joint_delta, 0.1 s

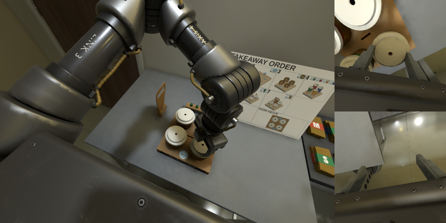R joints -1 131 -4 125 -60 30 132, 339 -506 1060, 0 0 -100, 0 -100 0, 110. L joints 112 -6 -110 119 -61 9 -14, 359 -12 914, 0 0 -100, -74 -67 0, 68. Torso joints 691. Base. Head 23 53. Camera 119 29 1379, 56 24 -80, 39 -92 0

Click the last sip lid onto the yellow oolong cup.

R496500501498501500499500 L487497490495501487495492 B500500500
